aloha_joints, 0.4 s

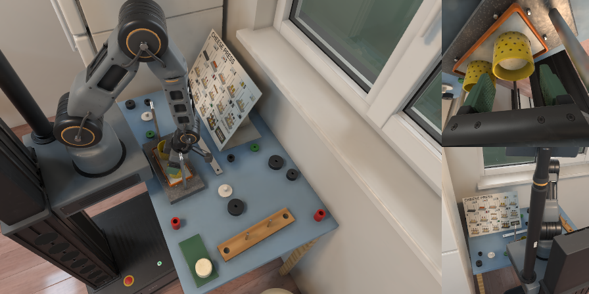R joints 20 34 140 8 26 3, 265 -64 109, -29 18 -94, -52 -85 0, 70. Torso joints 572. Base. Camera 101 -612 965, 32 49 -81, 86 -51 3
[0.357, 0.591, 2.440, 0.145, 0.455, 0.052, 0.74, 0.572, 0.000, 0.000, 0.000]

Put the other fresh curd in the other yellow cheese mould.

[0.356, 0.529, 2.454, 0.133, 0.503, 0.067, 0.74, 0.572, 0.000, 0.000, 0.000]
